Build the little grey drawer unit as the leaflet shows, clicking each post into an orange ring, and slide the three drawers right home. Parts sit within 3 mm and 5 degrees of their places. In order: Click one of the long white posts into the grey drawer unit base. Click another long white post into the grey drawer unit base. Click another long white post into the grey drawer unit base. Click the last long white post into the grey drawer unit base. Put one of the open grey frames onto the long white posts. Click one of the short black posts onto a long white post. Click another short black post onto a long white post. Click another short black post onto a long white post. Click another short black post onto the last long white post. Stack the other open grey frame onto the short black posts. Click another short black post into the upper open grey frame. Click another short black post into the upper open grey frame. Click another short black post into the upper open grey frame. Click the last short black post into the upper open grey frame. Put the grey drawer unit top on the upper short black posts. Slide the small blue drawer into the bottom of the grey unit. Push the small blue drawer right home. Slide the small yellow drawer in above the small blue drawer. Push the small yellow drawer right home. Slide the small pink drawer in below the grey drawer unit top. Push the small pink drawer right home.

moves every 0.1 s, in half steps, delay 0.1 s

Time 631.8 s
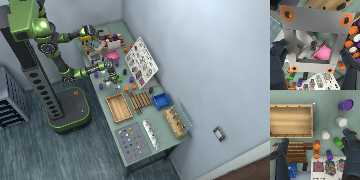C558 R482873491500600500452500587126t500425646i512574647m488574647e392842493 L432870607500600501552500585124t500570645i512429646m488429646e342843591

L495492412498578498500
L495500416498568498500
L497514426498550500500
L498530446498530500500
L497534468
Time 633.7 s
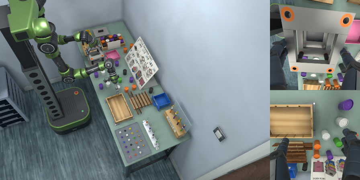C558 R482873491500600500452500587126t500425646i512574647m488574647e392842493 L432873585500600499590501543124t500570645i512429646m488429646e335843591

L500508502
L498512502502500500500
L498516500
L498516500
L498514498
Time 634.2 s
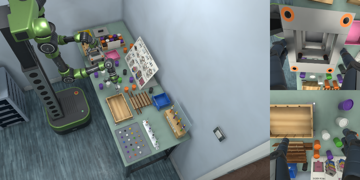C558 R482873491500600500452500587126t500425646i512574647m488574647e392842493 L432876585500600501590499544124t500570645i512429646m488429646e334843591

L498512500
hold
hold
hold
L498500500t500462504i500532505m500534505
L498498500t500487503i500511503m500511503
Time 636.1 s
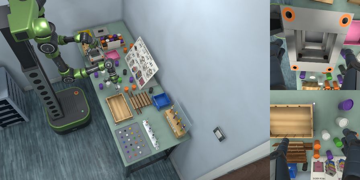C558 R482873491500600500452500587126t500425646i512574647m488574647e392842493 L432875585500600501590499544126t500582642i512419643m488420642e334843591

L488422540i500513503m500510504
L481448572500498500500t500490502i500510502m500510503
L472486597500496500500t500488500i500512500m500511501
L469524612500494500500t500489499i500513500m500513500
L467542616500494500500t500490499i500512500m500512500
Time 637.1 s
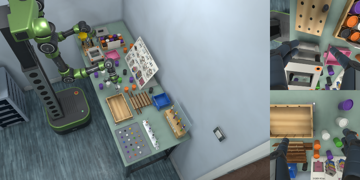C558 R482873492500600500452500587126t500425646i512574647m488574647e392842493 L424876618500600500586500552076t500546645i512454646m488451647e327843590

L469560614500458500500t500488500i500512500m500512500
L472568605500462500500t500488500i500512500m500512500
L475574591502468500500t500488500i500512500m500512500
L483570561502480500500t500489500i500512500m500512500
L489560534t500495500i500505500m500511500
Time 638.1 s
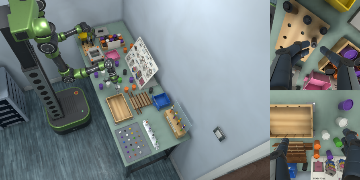C558 R482873492500600500452500587126t500425646i512574647m488574647e392842493 L417897645500600500566500575022t500519645i512481646m488479646e330843589

hold
L498508500
L498520500
L498532500
L500538498
L500534498t500495500i500505500m500505500
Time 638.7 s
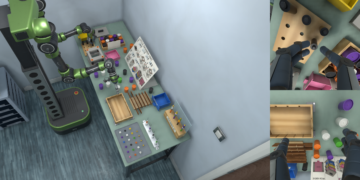C558 R482873492500600500452500587126t500425646i512574647m488574647e392842493 L417901645500600500566500575024t500521645i512480646m488480647e330843589

L500524498
L498512500500500500500t500495500i500505500m500505500
Lt500495500i500505500m500505500
Lt500495500i500505500m500505500
Lt500499500i500501500m500501500
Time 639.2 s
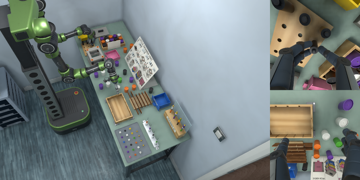C558 R482873492500600500452500587126t500425646i512574647m488574647e392842493 L417904645500600500566500575012t500515646i512486647m488486647e330843589

Lt500492496i500506497m500506497
Lt500484492i500512494m500512494
Lt500479489i500516493m500516493
Lt500481490
L498486498t500482491m500516493
L498464498i500516493
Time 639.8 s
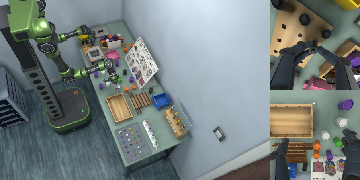C558 R482873492500600500452500587126t500425646i512574647m488574647e392842493 L417905645500600500566500575009t500512644i512486646m488487646e330843589

L499432496
L501402492
L501380482
L501370469
L505374451500502500500
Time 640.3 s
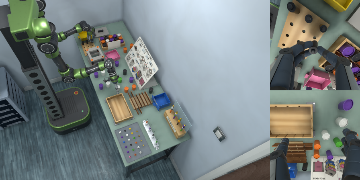C558 R482873492500600500452500587126t500425646i512574647m488574647e392842493 L417891644500600500566500575009t500512644i512486646m488487646e330843589

L508384430500506500500
L510402409500510500500
L512424391498512500500
L514444377498514500500
L514458368498514500500
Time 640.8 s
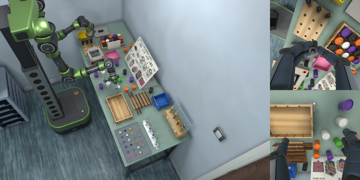C558 R482873492500600500452500587126t500425646i512574647m488574647e392842493 L419868629500600501569499572009t500512644i512486646m488487646e330843590

L516466364498514500500
L515470362498512500500
L515472362498512500500
L515472362498512500500
L515474362498514500500
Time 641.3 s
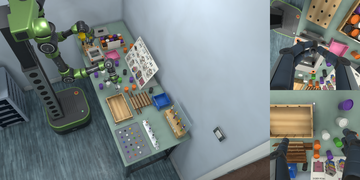C558 R482873491500600500452500587126t500425646i512574647m488574647e392842493 L423861602500600500576500565009t500512644i512486646m488487646e332843591

L515474362500514500500
L516482364500514500500
L516494366498514500500
L511510389498510500500
L507530424498506500500
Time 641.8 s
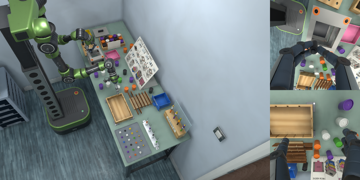C558 R482873491500600500452500587126t500425646i512574647m488574647e392842493 L427857574500600501582499558009t500512644i512486646m488487646e341843589

L502532461t500483492i500517493
L498524486
hold
hold
L498500500
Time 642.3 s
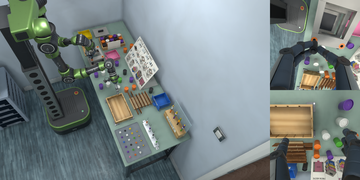C558 R482873491500600500452500587126t500425646i512574647m488574647e392842493 L428861564500600500583500556009t500512644i512486646m488487646e343843587

hold
L498500500
L500508502497500505500
L501516504493500509500
L501522504493500509500
L498522502
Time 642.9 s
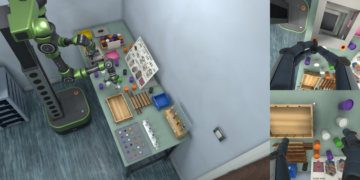C558 R482873491500600500452500587126t500425646i512574647m488574647e392842493 L428863564497600498583504556009t500512644i512486646m488487646e343843587

L498522500
L498524500
L496524501
L498526500
L496526501
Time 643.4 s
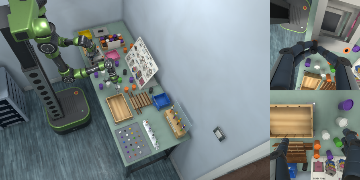C558 R482873491500600500452500587126t500425646i512574647m488574647e392842493 L428868564496600497583506555008t500512644i512487646m488487646e342843588

L496530501
L498530500t500482492i500515494m500515494
hold
hold
hold
L498512500t500487495i500512496m500512496
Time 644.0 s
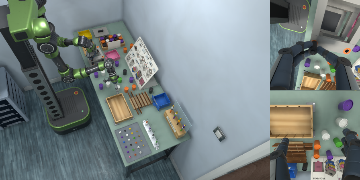C558 R482873491500600500452500587126t500425646i512574647m488574647e392842493 L429868564496600496583505555008t500511643i512486645m488487645e342843588

L498500500t500496499i500504499m500504499
L498498500t500501500i500499500m500499500
Lt500502500i500499500m500498500
L498500498t500503500i500498500m500498500
Lt500504500i500497500m500497500
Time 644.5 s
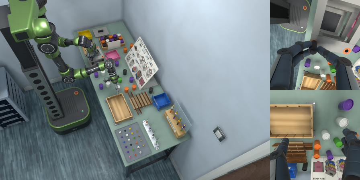C558 R482873491500600500452500587126t500425646i512574647m488574647e392843493 L429868564495600497583506555012t500513643i512483646m488484646e343843588

L498498498t500508501i500494500m500493500
L498494500t500508502i500493501
L498476500i500496501
L495458507t500501502i500502501m500501501
L483454533502496500500t500496499i500504499m500504500
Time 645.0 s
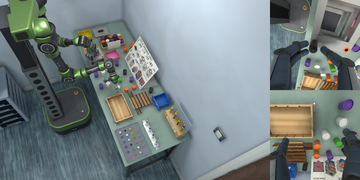C558 R482873491500600500452500587126t500425646i512574647m488574647e392842493 L429866564495600497583506555028t500522645i512477646m488477646e343843587

L469464565502490500500t500499500i500503500m500502500
L456488594502482500500m500501500
L448510611502476500500
L443526618502472500500
L443534620502472500500
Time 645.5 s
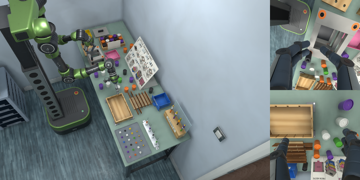C558 R482873491500600500452499587126t500425646i512574647m488574647e392842493 L422862580496600497577505564024t500521645i512480647m488480646e337843590

L443538618504474499500
L443540618504474499500
L443540618504474499500
L443540620504474497500
L445540620504476497500
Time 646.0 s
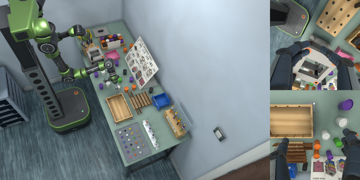C558 R482873491500600500452500587126t500425646i512574647m488574647e392842493 L412870602497600497565504576024t500521645i512480647m488480646e321842592

L445540620504476497500
L445540618504474499500
L443542618504474499500
L445546618504472499500
L446554613504472499500
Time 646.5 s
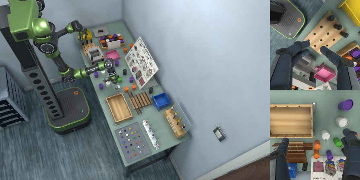C558 R482873492500600500452500587126t500425646i512574647m488574647e392842493 L401878626498600498550503587024t500521645i512480647m488480646e314841584

L453568602504476499500
L460580585504484499500
L472578557
L484566531
L492542513
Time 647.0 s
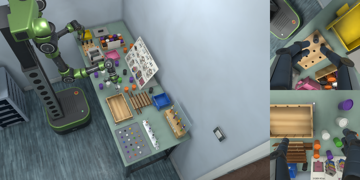C558 R482873492500600500452500587126t500425646i512574647m488574647e392842493 L391893646499600499537501593024t500521645i512480647m488480646e317841578

L497520505
hold
hold
hold
L500514498
L500528498500500498500
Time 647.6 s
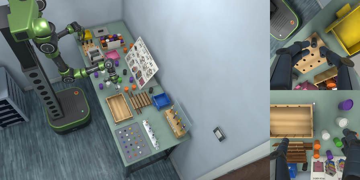C558 R482873492500600500452500587126t500425646i512574647m488574647e392842493 L391897647499600500537501593024t500521645i512480647m488480646e317841578

L498538498
L498538500t500496500i500504500m500504500
L498528500500500498500i500505500m500505500
L500518500t500495500i500505500
Lt500495500i500505500m500505500
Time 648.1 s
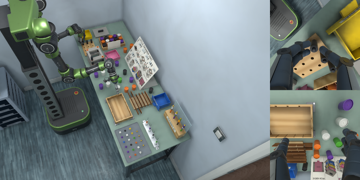C558 R482873492500600500452500587126t500425646i512574647m488574647e392842493 L391903647499600500537500593019t500518645i512483647m488483646e317841578

Lt500495500i500505500m500505500
Lt500501500i500501500m500502500
Lt500493497i500506498m500505498
Lt500485493i500512495m500511495
Lt500479490i500516493m500515493
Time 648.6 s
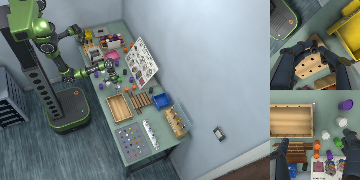C558 R482873491500600500452500587126t500425646i512574647m488574647e392842493 L391904647500600500537500593013t500516646i512486647m488486647e317841578

L498486500
L498460500i500516493m500515494
L501426496
L506396487
L518378473
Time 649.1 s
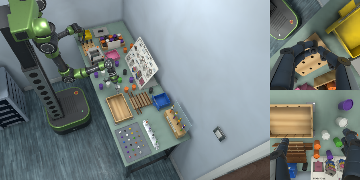C558 R482873492500600500452500587126t500425646i512574647m488574647e392842493 L391899647500600500537500593009t500513644i512487646m488487646e317841578

L534372456500504500500
L549384438500508500500
L565404419500512500500
L577426405498514500500
L583444396498516500500
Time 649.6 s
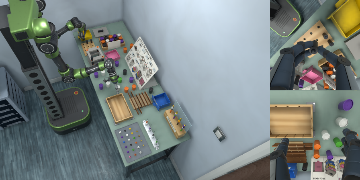C558 R482873492500600500452500587126t500425646i512574647m488574647e392842493 L399876638500600501540499592009t500513644i512487646m488487646e318842583

L588456389498516500500
L590462387498516498500
L592464387500516498500
L590464387500516498500
L590464387498516500500
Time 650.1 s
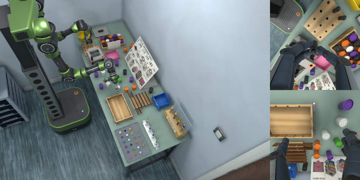C558 R482873492500600500452500587126t500425646i512574647m488574647e392842493 L415867619500600500549500587009t500513644i512487646m488487646e329843591

L590464387498516500500
L590466387498516500500
L590466387498516500500
L588472387500516500500
L588482387500516498500
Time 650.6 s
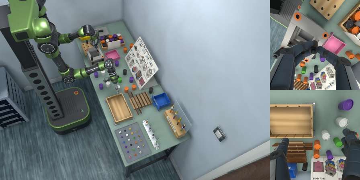C558 R482873491500600500452500587126t500425646i512574647m488574647e392842493 L435860596500600501559500581009t500513644i512487646m488487646e350842589

L574502404498512498500
L549524436498508498500
L525532466
hold
Lt500483492i500517492m500516493
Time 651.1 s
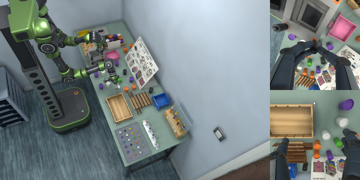C558 R482873491500600500452499587126t500425646i512574647m488574647e392842493 L451860576500600501566500576009t500513644i512487646m488487646e363839583

hold
hold
hold
L498508502
L498516502
L496522503
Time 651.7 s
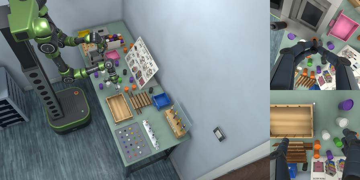C558 R482873491500600500452499587126t500425646i512574647m488574647e392842493 L451862576500600500566500575009t500513644i512487646m488487646e362839583

L496522503
L498522502
L498522500
L498524500
L496528501
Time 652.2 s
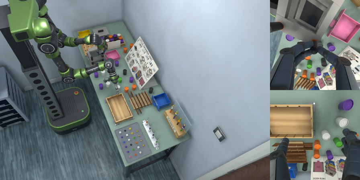C558 R482873491500600500452500587126t500425646i512574647m488574647e392842493 L451866576500600500566500575009t500513644i512487646m488487646e361839584

L496526503
L496532503
Lt500481491i500515494m500514494
hold
hold
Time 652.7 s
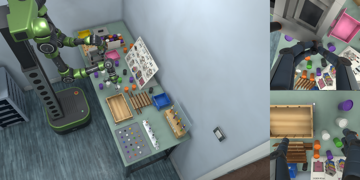C558 R482873491500600500452500587126t500425646i512574647m488574647e392842493 L451868576501600500566499575008t500513643i512488645m488488645e360839584

L498514500t500486494i500511496m500511496
L498502500t500496499i500504499m500504499
L498498500t500501500i500500501m500500501
Lt500502500i500499500m500499500
Lt500503500i500498500m500497500
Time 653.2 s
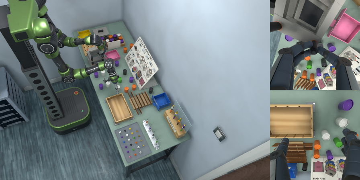C558 R482873491500600500452500587126t500425646i512574647m488574647e392842493 L452868576500600500566500575010t500514644i512486645m488486645e361839584

Lt500504500i500497500m500496500
Lt500508501i500493500m500493500
L496494501i500492501m500493501
L496476501t500505502i500494501
L495454505i500498501m500498501
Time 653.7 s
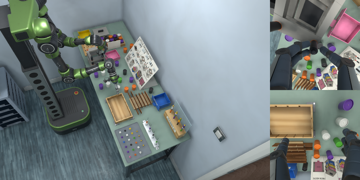C558 R482873491500600500452500587126t500425646i512574647m488574647e392842493 L452868576500600500566500575025t500521644i512479646m488480646e361839584

L482442525t500496499i500504499m500504499
L465444552500498500500t500498500i500503500m500502500
L447470579500496500500t500494498i500504499m500504499
L434502599500492502500t500488496i500509498m500509498
L427528608500492502500t500497500i500502500m500502500
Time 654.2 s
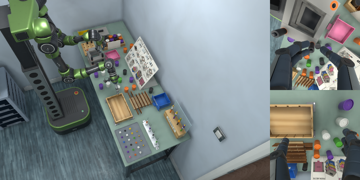C558 R482873491500600500452499587126t500425646i512574647m488574647e392842493 L449859580501600500565500576024t500521645i512480646m488480646e359840586

L428540610500492502500t500505502i500498501m500497501
L427546608500492500500
L427548606502492500500m500497501
L427550606502494500500
L427550606502494500500
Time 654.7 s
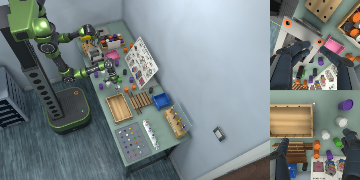C558 R482873491500600500452499587126t500425646i512574647m488574647e392842493 L433867604500600499561501580023t500521645i512481646m488480646e342843591

L427550608500494502500
L427550606500492502500
L427550608502492500500
L429550606502492500500
L429552606502492500500
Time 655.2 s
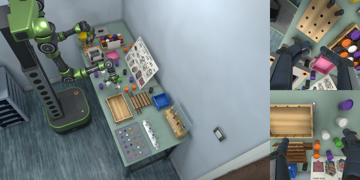C558 R482873492500600500452500587126t500425646i512574647m488574647e392842493 L420876624499600499557501582024t500521645i512481646m488480646e329843590

L431554604502492500500
L434564597
L440570586502494502500
L457568561
L473558534
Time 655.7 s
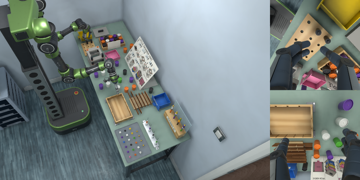C558 R482873492500600500452500587126t500425646i512574647m488574647e392842493 L405889647499600499553501585024t500521645i512480646m488480646e325843585

L488538514
L495520505
hold
hold
hold
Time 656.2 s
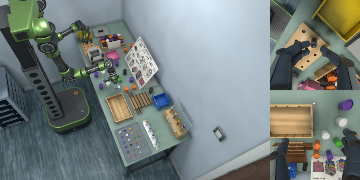C558 R482873492500600500452500587126t500425646i512574647m488574647e392842493 L402897652498600500552501586024t500521645i512480646m488480646e325843584

L498512498500500498500
L498526498
L498538498499500496500
L500538498t500496500i500504500m500504500
L500528498m500505500
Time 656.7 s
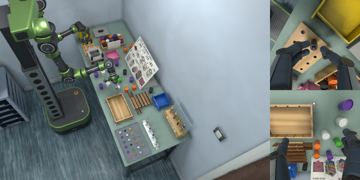C558 R482873492500600500452500587126t500425646i512574647m488574647e392842493 L402901652499600500552500586024t500521645i512480646m488480646e325843584

L498516498t500495500i500505500m500505500
Lt500495500i500505500m500505500
Lt500496500i500505500m500505500
Lt500501500i500505500m500502500
Lt500493497i500505498m500505498
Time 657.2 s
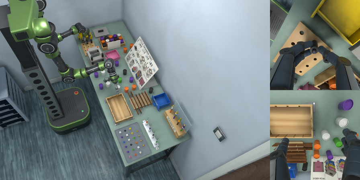C558 R482873492500600500452500587126t500425646i512574647m488574647e392842493 L402904651500600500552500586013t500516646i512486647m488486647e324843584

Lt500485493i500510495m500511495
Lt500478489i500514493m500515493
L500488500t500480491
L500464498i500514494m500515494
L502434488t500482492i500515494
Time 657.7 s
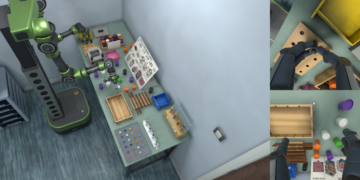C558 R482873492500600500452500587126t500425646i512574647m488574647e392842493 L402904651500600500552500586009t500513644i512488646m488487646e324843584

L505406469
L510394444500502500500
L512396419500504500500
L515406401500506500500
L519418388498506500500
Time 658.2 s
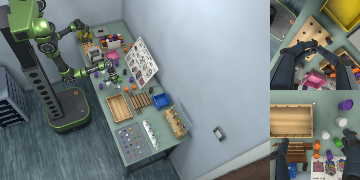C558 R482873492500600500452500587126t500425646i512574647m488574647e392842493 L403887644500600500553499585009t500513644i512487646m488487646e321842583

L522426381498506500500
L522430377498506500500
L522432377498506500500
L521432375498506500500
L521436375498506500500
